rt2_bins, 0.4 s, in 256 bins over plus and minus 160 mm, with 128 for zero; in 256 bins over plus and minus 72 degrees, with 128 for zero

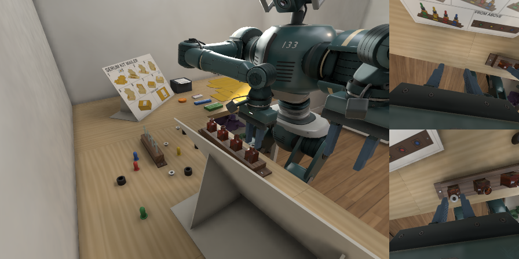R 297 123 100, 1 0 -100, -1 -100 0, 29. L 292 362 193, 1 0 -100, 0 -100 0, 47. Base. Camera 708 501 454, -41 -77 -49, -87 49 -4

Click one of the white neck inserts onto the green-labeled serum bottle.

0 128 128 129 128 128 128 234 128 128 128 128 128 128 145 128 128 128
